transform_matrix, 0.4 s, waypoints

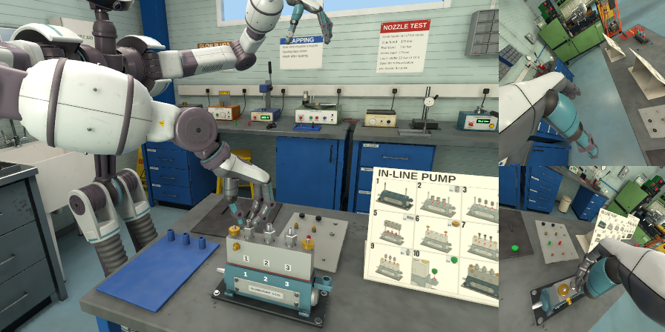R 636 -251 210, 1 -1 -100, 74 67 0, 9, tips 21 43 153, 34 73 155, 9 72 154. L 637 371 632, -1 0 -100, -96 -27 1, 119, tips 21 14 152, 30 -130 154, 6 -130 154. Base. Camera 873 -817 540, -36 88 -32, 93 37 -3
right matrix: -0.673 0.739 0.006 0.636 0.739 0.673 -0.014 -0.251 -0.014 -0.004 -1.000 0.210; gripper: 0.009; thumb: 0.021 0.043 0.153; index: 0.034 0.073 0.155; middle: 0.009 0.072 0.154
left matrix: 0.273 -0.962 -0.006 0.637 -0.962 -0.273 0.000 0.371 -0.002 0.006 -1.000 0.632; gripper: 0.119; thumb: 0.021 0.014 0.152; index: 0.030 -0.130 0.154; middle: 0.006 -0.130 0.154
base: 0.000 0.000 0.000

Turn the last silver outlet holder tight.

right matrix: -0.925 0.380 0.003 0.637 0.380 0.925 -0.007 -0.251 -0.006 -0.005 -1.000 0.209; thumb: 0.021 0.044 0.154; index: 0.034 0.072 0.155; middle: 0.009 0.072 0.155
left matrix: 0.273 -0.962 -0.008 0.637 -0.962 -0.273 0.001 0.371 -0.003 0.007 -1.000 0.631
base: 0.000 0.000 -0.001
